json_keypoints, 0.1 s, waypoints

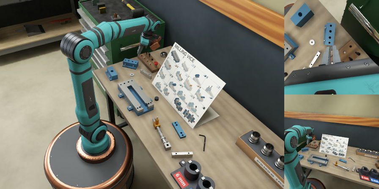R 519 223 938, -29 18 -94, 52 86 1, 9. Camera -142 -941 1842, 36 62 -70, 87 -50 1
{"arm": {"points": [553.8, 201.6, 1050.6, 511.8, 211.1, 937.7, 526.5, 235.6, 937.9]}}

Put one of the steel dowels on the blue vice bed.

{"arm": {"points": [498.8, 146.2, 1055.8, 458.5, 157.6, 942.9, 468.6, 175.0, 942.8]}}
